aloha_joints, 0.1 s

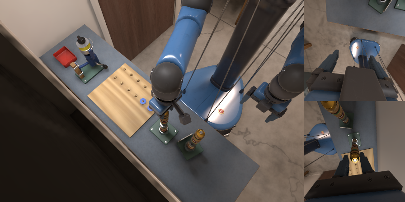R joints -25 35 70 0 -105 116, 584 15 273, 0 0 -100, 100 -2 0, 34. L joints 5 -14 125 0 -111 -5, 338 240 223, 0 0 -100, 0 -100 0, 94. Torso joints 822. Base. Camera 759 162 892, -25 -30 -92, -70 72 -5
[0.094, -0.240, 2.182, 0.000, -1.942, -0.094, 1.00, -0.430, 0.610, 1.222, -0.002, -1.833, 2.020, 0.37, 0.822, 0.000, 0.000, 0.000]

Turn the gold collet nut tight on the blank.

[0.094, -0.240, 2.182, 0.000, -1.942, -0.094, 1.00, -0.430, 0.614, 1.216, -0.001, -1.835, 1.565, 0.37, 0.822, 0.000, 0.000, 0.000]
